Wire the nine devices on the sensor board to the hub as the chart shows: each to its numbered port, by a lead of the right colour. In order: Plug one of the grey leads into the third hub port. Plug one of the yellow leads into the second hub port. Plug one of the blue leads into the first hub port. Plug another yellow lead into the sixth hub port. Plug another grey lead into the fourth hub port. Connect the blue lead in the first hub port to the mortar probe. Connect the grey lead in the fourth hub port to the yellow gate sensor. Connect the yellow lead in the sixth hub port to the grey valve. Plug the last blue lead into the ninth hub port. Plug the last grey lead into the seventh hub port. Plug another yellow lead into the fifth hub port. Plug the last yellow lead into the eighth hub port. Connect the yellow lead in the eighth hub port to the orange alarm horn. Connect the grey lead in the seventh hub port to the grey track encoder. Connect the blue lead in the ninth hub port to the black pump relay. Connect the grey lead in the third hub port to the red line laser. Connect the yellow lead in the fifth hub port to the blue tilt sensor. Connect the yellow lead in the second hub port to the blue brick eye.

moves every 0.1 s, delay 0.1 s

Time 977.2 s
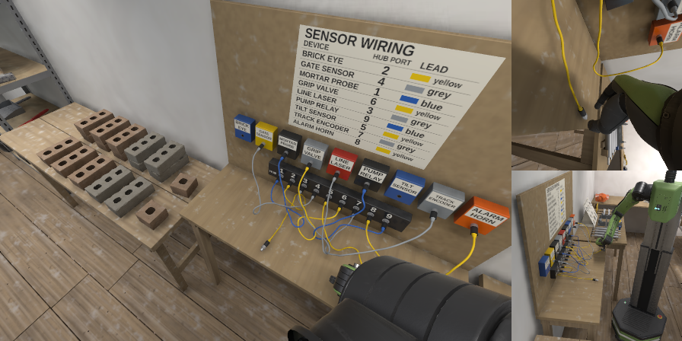C546 R599685289539572443586494551015t515526624i515569625m506543574r490540566e597609256 E466546

hold
R500499500500500500500
hold
R500501501
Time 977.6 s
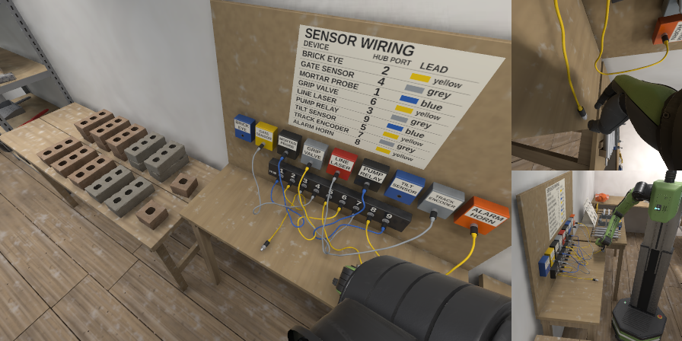C546 R601686288540570441586494551015t515526624i515569625m506543574r490540566e596609256 E466546

R505506500500499501500
R510512499501499502500
R513514497501499502500
R512515497
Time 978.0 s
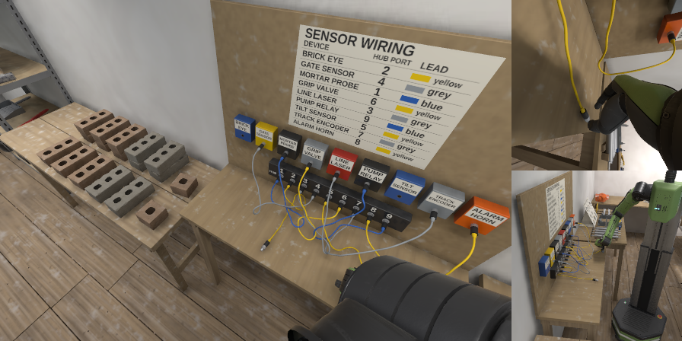C546 R604690288539571442586495552015t515526624i515569625m506543574r490540566e596609256 E466546

R508514497499500502500
R504513497499501502500
R502511497
R501508497500501501500
